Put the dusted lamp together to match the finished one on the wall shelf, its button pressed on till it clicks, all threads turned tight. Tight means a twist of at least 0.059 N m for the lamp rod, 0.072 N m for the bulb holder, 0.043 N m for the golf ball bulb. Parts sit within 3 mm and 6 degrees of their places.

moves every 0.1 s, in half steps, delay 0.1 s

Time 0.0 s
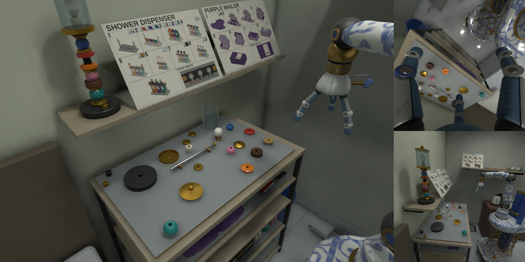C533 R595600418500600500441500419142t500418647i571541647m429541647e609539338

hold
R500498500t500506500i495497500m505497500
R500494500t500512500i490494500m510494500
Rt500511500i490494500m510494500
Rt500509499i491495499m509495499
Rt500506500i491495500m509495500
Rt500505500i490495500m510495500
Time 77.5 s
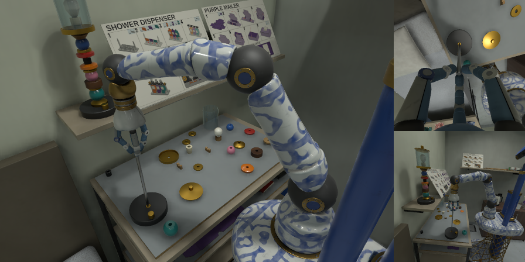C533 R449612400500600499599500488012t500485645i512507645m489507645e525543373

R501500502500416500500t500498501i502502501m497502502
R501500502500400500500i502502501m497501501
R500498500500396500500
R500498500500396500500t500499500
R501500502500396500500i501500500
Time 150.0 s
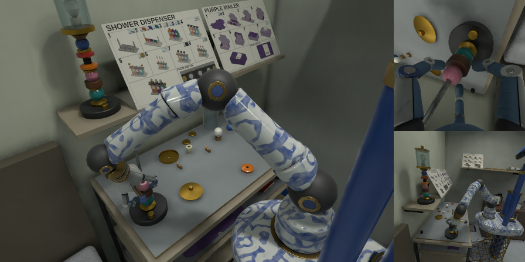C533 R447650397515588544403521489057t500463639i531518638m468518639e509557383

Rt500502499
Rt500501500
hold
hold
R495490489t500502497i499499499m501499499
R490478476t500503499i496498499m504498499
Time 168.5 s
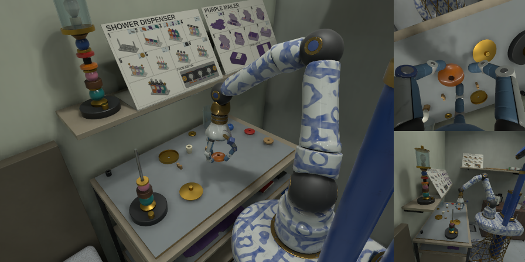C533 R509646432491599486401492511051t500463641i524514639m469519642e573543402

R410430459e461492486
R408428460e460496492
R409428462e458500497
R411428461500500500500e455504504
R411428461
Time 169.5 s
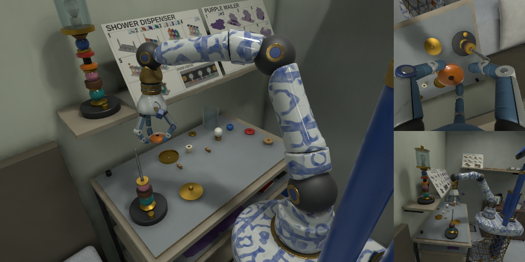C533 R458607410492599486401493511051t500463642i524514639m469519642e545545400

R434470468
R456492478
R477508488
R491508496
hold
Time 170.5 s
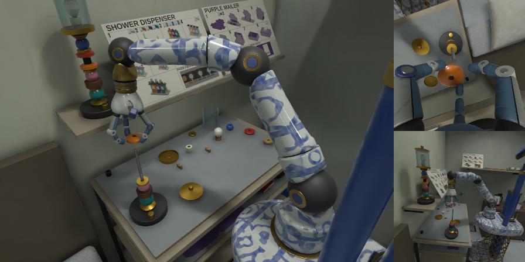C533 R445603403491599487401492511051t500463641i524514639m469519642e531550400

R505504469508500498500
R503508470509502499500
R503512482506500499500
R503516493
R500518500m504491498e501504509
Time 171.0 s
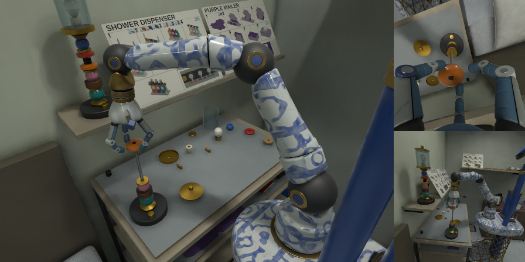C533 R446606397493600494401493510051t500463641i524514639m469519642e532547395

R500518500e499506510
R499522498503500498500
R500528500509500495500
R499534498515502491500
R499540498521502485500
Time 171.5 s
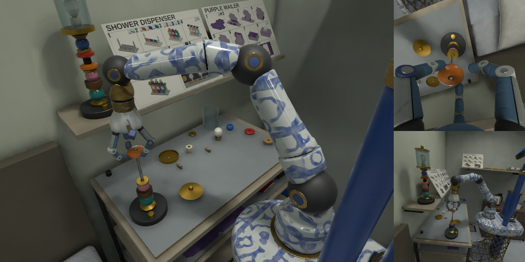C533 R446613397496600498401496510051t500463642i524514639m468518642e531548396

R498546497528500481500
R498550497534500479500
R498556497538502477500t500506497i499500498m508497496
R498562497537502475500
R499568498526500482500
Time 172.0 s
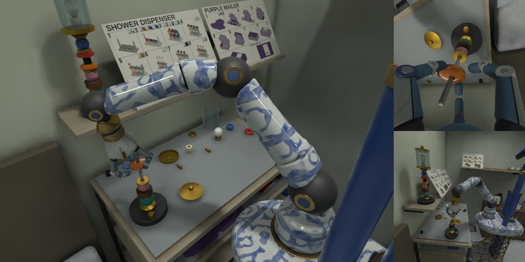C533 R446627397516595527402513513049t500464640i523514638m470517641e518553390

R499568498514500492500t500507497i497498493m509493490
R500552500t500510492m508492491
R499534498t500508495i499499497m506493494e490514511
R499516498t500503499i502501503m502497501
Rt500500502i503502505m500500504
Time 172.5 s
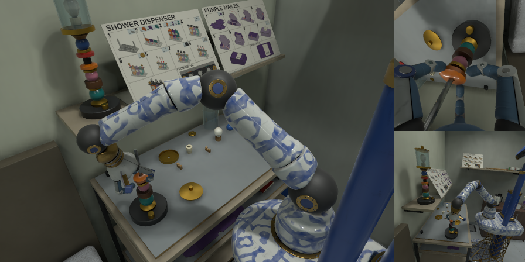C533 R446641398522591536403518515047t500464637i520512632m470519637e509560389

Rt500499504i503502504m500501505
Rt500497505i503502502m499502505
Rt500497504i503502500m499502504
Rt500498504i506503499m495503505
Rt500495503i510505503m492503503
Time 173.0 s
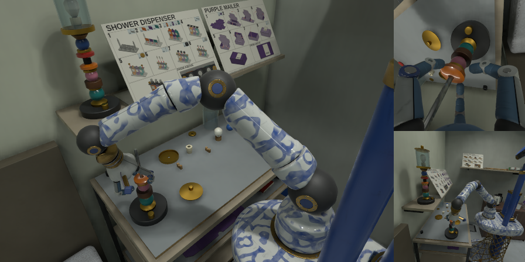C533 R446641397521591535403517514055t500460644i525515636m468521644e509560389

Ri512507510m494502502
Rt500498500i509505509m497500500
Ri504502505m500499499
Rt500501499i500500501m501498499
Rm501499499
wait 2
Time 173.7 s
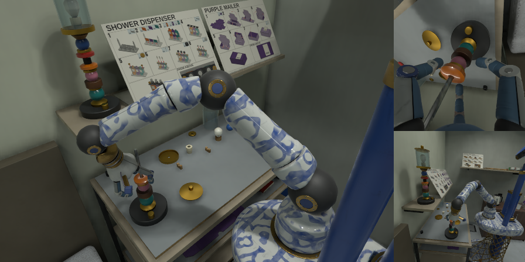C533 R446641397521591535403517514070t500457645i538522645m463521645e509560389

R494490490
R485478479
R475462466
R470452462t500503497i497498497m502499497
R471458471497506502500t500507492i492495490m507496490
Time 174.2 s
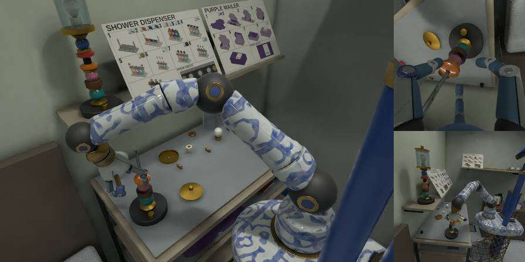C533 R442635392521591535403517514069t500457645i537522645m463521645e507561386

R472476489492512507500t500511489i489494488m510494488
R471500510488520514500t500511491i490495491m509495491
R470518528484528519500t500508495i492496496m508495496
R469528538481534523500i497498499m502499499
R468534543480538529500t500503499i497498500m503498500
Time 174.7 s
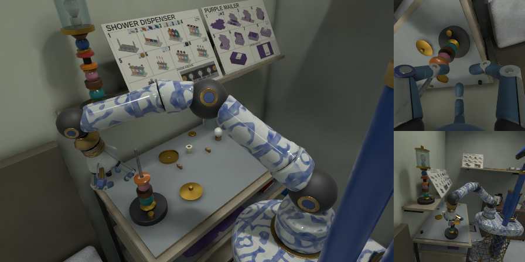C533 R433633393516596521405509531039t500472633i523514633m476514633e504565386

R468534543481536530500t500499502i499499500m502499500
R470536544483536534500t500496502i495497498m506497498
R474538546486536534500t500498499i499499500m501499500
R478538548487534536500t500503498e538494547
R479540550491532538500t500505499e541492545
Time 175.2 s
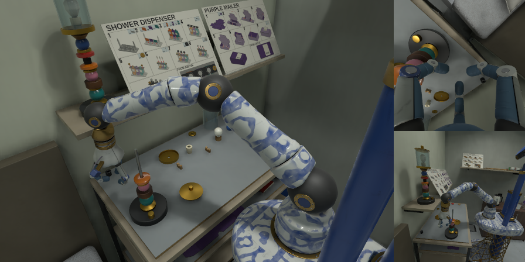C533 R424644404491600505422490562034t500471633i520512632m480512632e509566397

R481542554492530540500
R482542555493528539500
R482544560494526541500
R481546565495526543500
R479546574495524543500
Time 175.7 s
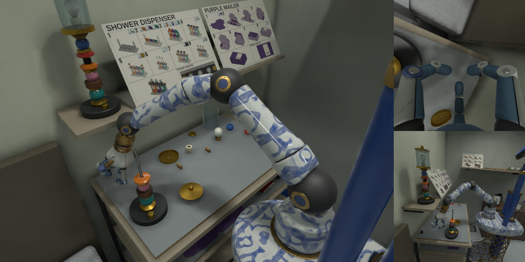C533 R417656420458590506450471582033t500475633i521512633m479512633e518566407

R472546585494520541500
R464544595494516536500
R460534588494508529500
R460524576493502523500
R465516550
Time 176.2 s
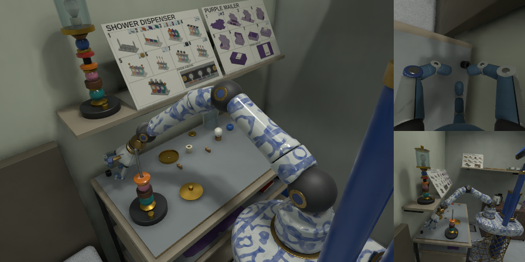C533 R407666443433574509473465589033t500475633i521512633m479512633e519579419

R471512522499500505500
R483508503
hold
R500500500
hold
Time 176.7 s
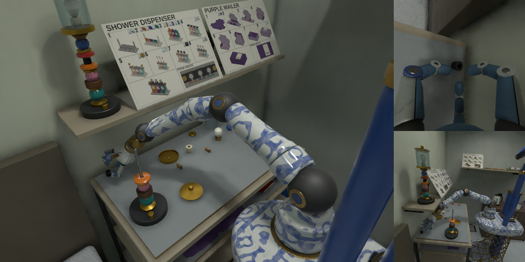C533 R402669448430571507474465590033t500475633i521512633m479512633e518590424

R497500499
R488504503
R473508505
R465514507
R466520509
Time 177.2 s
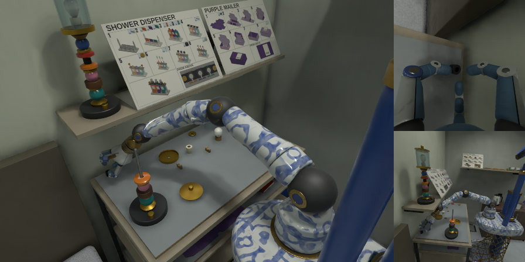C533 R398670449430571507474465590033t500475633i521512633m479512633e515594424

R477526505
R491528501
R498516501
R501504502
hold
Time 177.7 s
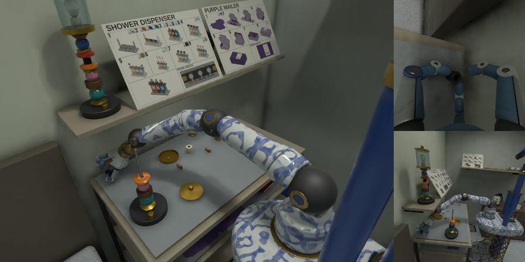C533 R394676450430571507474465590033t500475633i521512633m479512633e511602422

Rt500503500i498499500m503499500
Rt500505500i496498500m505498500
Ri496498500
Rt500504500i496498500m505497500
Rt500499499i496498500m500499499
Rt500501498i499499499m502497498
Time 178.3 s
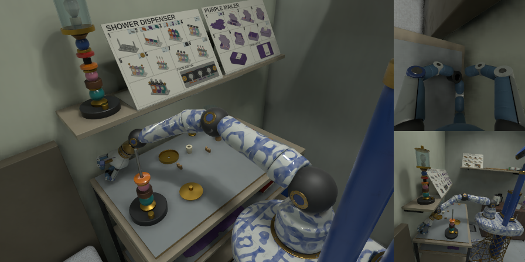C533 R394676450430571507474465590025t500479634i517510633m482511634e511602422

Rt500503497i497498497m505496496
Rt500505497i497498497m506496496
Rt500505498i496498498
Ri498499499m505494497
hold
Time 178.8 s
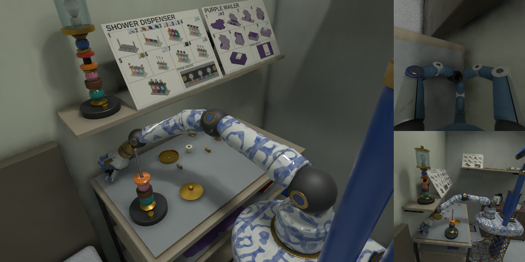C533 R394676450430571507474465590021t500479632i512507630m484512633e511602422

hold
hold
hold
R508488498
R515476491501498502500
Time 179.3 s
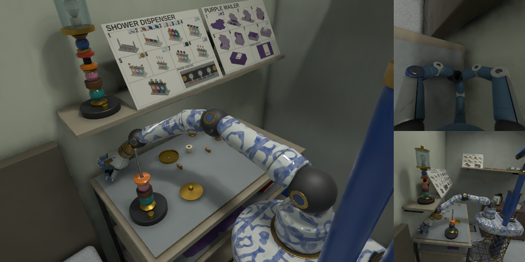C533 R394675450430571507474465590020t500479633i512507629m484512633e511602422

R525464468502498503500m504492496e525442506
R533458443502496503500
R540448427502492503500
R541438417503486501500
R539430413501482497500
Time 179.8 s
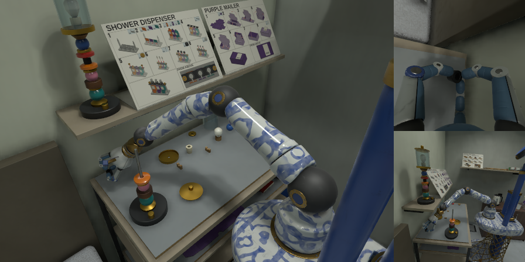C533 R403664437427568506471462588020t500479633i512507629m484512633e517584421

R537426414499478494500
R533420419498474492500
R530414423496472493500
R530412426495472491500
R532410429497470490500e542490515
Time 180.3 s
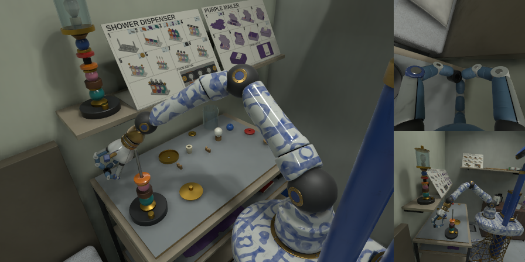C533 R412642414431572490452464580020t500479633i512507629m484511633e530567418

R535406434496466493500
R543406444495462496500
R555408452495456496500
R566412462493452497500
R576418475491448501500
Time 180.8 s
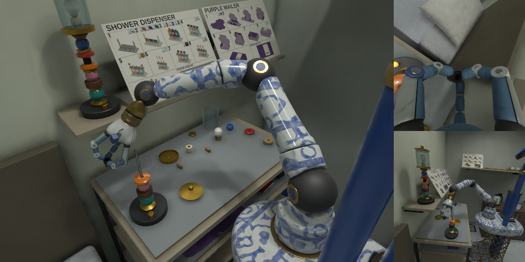C533 R425617397442575467426469559020t500479633i512507629m484511633e541564422

R581426486488444503500
R573440493488450503500e517544536
R559458497491458501500
R538482501493472500500m503492496
R519502500496484500500
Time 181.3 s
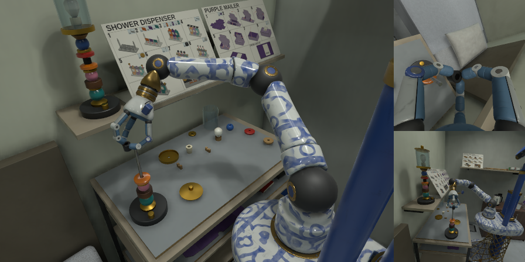C533 R444602393460570441408470526020t500479633i512507629m484511633e549572430

R507506500
hold
R500498500499498498500
hold
R500500500
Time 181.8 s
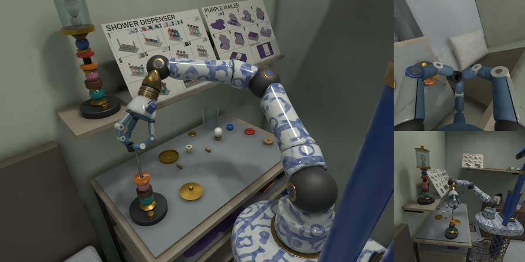C533 R446602393464569438407470521021t500479633i512507629m482510633e549574431

R503500501
R503500510499500505500
R504500519500500512500
R507502524500500512500
R507506524500500512500
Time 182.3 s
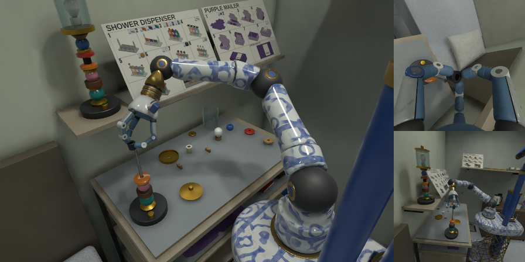C533 R447603396460567438409465521021t500479633i512507629m482510633e551576433

R505512516
R501516506
R500518500
R500518500
R500518500505500497500
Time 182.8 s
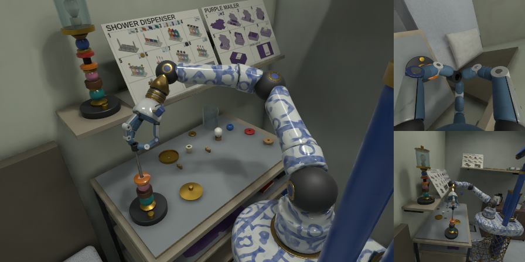C533 R447607399457566438410462521021t500479633i512507629m482510633e554579435

R499520498512500493500
R500518496517502490500
R499514498521502488500e484472482
R499514498524500485500m506493495
R498516497526500484500
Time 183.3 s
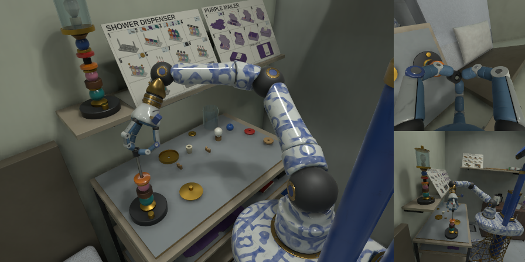C533 R447612399463577448407467517021t500479633i512507629m482510633e552574432

R498516497529502482500
R500514496531502481500
R497516495532500480500
R497518495536500478500
R497518495539502479500
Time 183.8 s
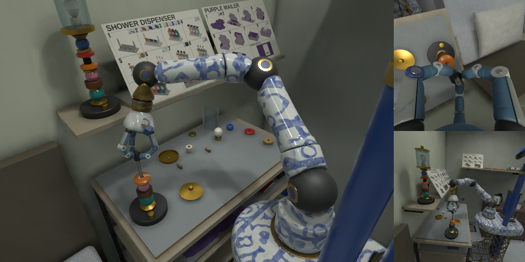C533 R447617398478594472402480510021t500479633i512507629m482511633e543563422

R499518494540502478500e450476448
R500520496541500475500
R497522495541500475500
R497524495541502475500
R497524495541502475500
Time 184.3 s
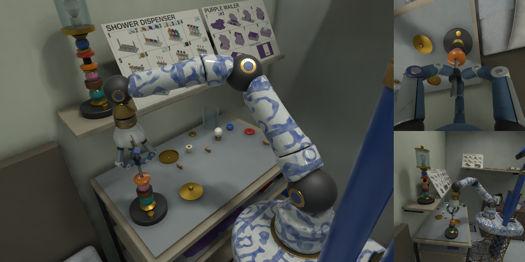C533 R447623399501600509400500507021t500479633i512507629m483511633e529557408

R497526495542502477500
R500526496540500478500
R500528496532500480500
R500532496526500484500e453528477
R501534497517500490500
